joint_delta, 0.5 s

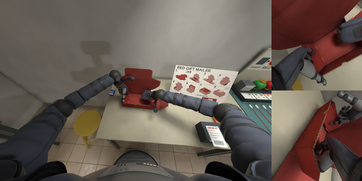R joints 55 35 -86 88 41 -37 -16, 575 -100 790, 43 -22 -88, 28 96 -10, 0, tips 21 34 108, 20 47 105, 6 46 63, -10 44 57, -22 42 51. L joints 55 24 -63 81 57 -83 44, 538 81 861, -49 -8 -87, -87 13 48, 72, tips 15 12 123, 19 -106 124, 6 -44 74, -10 -40 65, -21 -39 59. Torso joints 735. Base. Head 0 50. Camera 124 -1 1442, 64 0 -77, 0 -100 0

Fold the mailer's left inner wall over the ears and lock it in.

R491502500492498521499500t502525484i503487491m500499499r500498499l501500500 L480516546503542518525500t500500500i490500499m500500501r500500500l500500500 B500500501 E500500
